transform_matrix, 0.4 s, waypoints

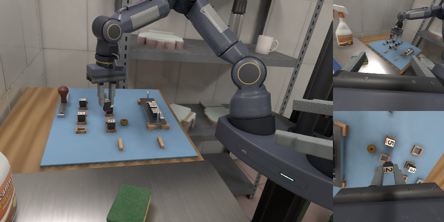R 462 -438 87, 0 0 -100, 100 -4 0, 23. L 419 97 262, 22 -96 -18, -96 -25 15, 110. Base. Camera 813 219 416, -62 -66 -42, -76 64 12
right matrix: 0.039 0.999 0.000 0.462 0.999 -0.039 0.000 -0.438 0.000 0.000 -1.000 0.087; gripper: 0.023
left matrix: 0.187 -0.956 0.224 0.419 -0.139 -0.252 -0.958 0.097 0.972 0.148 -0.180 0.262; gripper: 0.110
base: 0.000 0.000 0.000

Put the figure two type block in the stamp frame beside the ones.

right matrix: 0.362 0.932 -0.003 0.301 0.932 -0.362 0.000 -0.450 -0.001 -0.003 -1.000 0.092; gripper: 0.018
left matrix: 0.187 -0.956 0.225 0.419 -0.139 -0.252 -0.958 0.097 0.973 0.148 -0.180 0.262
